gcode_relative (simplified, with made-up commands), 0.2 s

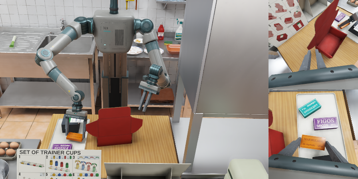R 699 -228 46, 37 -8 -93, -22 -98 0, 104. L 664 203 239, 43 -31 -85, -58 -81 0, 19. Base. Camera 2089 94 1264, -85 3 -53, 2 100 3

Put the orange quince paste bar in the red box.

T1 G91 G1 X-0.6 Y-0.2 Z5.5 A0.0 B0.0 C0.0 S97.7
